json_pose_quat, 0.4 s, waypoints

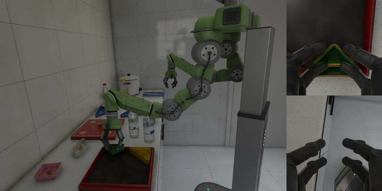R 530 -246 217, 27 -32 -91, -77 -64 0, 27, tips 18 -22 146, 18 22 146, -18 22 146, -18 -22 146. L 422 525 59, -13 22 -97, 85 52 0, 27, tips 18 22 146, 18 -22 147, -18 -18 146, -18 17 146. Base. Camera -222 1059 538, 61 -75 -26, -79 -61 -6
{"right": {"position": [0.530, -0.246, 0.217], "rotation": [0.091, 0.884, -0.414, 0.196], "gripper": 0.027, "thumb": [0.018, -0.022, 0.146], "index": [0.018, 0.022, 0.146], "middle": [-0.018, 0.022, 0.146], "ring": [-0.018, -0.022, 0.146]}, "left": {"position": [0.422, 0.525, 0.059], "rotation": [0.112, -0.486, -0.864, -0.063], "gripper": 0.027, "thumb": [0.018, 0.022, 0.146], "index": [0.018, -0.022, 0.147], "middle": [-0.018, -0.018, 0.146], "ring": [-0.018, 0.017, 0.146]}, "base": [0.000, 0.000, 0.000]}

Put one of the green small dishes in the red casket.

{"right": {"rotation": [0.090, 0.884, -0.414, 0.196], "index": [0.018, 0.022, 0.147], "middle": [-0.018, 0.022, 0.147], "ring": [-0.018, -0.022, 0.147]}, "left": {"position": [0.422, 0.525, 0.043], "rotation": [0.112, -0.487, -0.864, -0.064], "gripper": 0.028, "index": [0.018, -0.022, 0.146], "middle": [-0.018, -0.001, 0.139], "ring": [-0.018, 0.000, 0.139]}}
